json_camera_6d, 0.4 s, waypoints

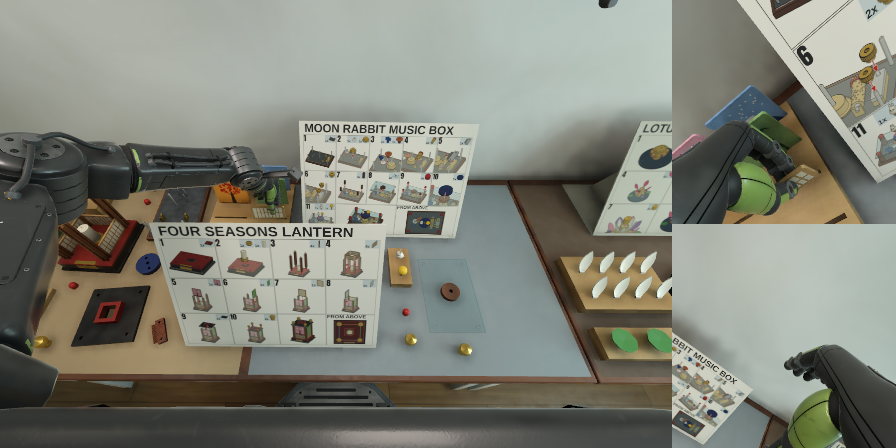R 291 -291 339, 0 58 82, 0 -82 58, 96, tips 15 -12 123, 21 106 124, 4 106 125, -13 107 122, -28 104 102. L -170 -43 782, -1 72 69, -2 69 -72, 0, tips 15 -40 125, 23 -55 125, 6 -54 126, -10 -40 60, -21 -40 54. Base. Head 0 55. Camera 684, 0 -57 -82
{"right": {"position": [0.291, -0.291, 0.339], "rotation": [-1.000, 0.001, 0.000, 0.000, -0.818, 0.575], "gripper": 0.096, "thumb": [0.015, -0.012, 0.123], "index": [0.021, 0.106, 0.124], "middle": [0.004, 0.106, 0.125], "ring": [-0.013, 0.107, 0.122], "little": [-0.028, 0.104, 0.102]}, "left": {"position": [-0.170, -0.043, 0.782], "rotation": [1.000, 0.019, -0.009, -0.019, 0.690, -0.724], "gripper": 0.000, "thumb": [0.015, -0.040, 0.125], "index": [0.023, -0.055, 0.125], "middle": [0.006, -0.054, 0.126], "ring": [-0.010, -0.040, 0.060], "little": [-0.021, -0.040, 0.054]}, "base": [0.000, 0.000, 0.000], "head": [0.001, 0.960]}

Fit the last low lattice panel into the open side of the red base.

{"right": {"position": [0.291, -0.291, 0.340], "rotation": [-1.000, 0.001, 0.001, 0.000, -0.818, 0.575], "gripper": 0.096, "thumb": [0.015, -0.012, 0.123], "index": [0.021, 0.106, 0.124], "middle": [0.004, 0.106, 0.125], "ring": [-0.013, 0.107, 0.122], "little": [-0.028, 0.104, 0.102]}, "left": {"position": [-0.171, -0.044, 0.781], "rotation": [1.000, 0.019, -0.009, -0.020, 0.688, -0.725], "gripper": 0.000, "thumb": [0.016, -0.055, 0.119], "index": [0.023, -0.048, 0.123], "middle": [0.005, -0.045, 0.121], "ring": [-0.010, -0.041, 0.058], "little": [-0.021, -0.041, 0.052]}, "base": [0.000, 0.000, 0.000], "head": [-0.002, 0.958]}
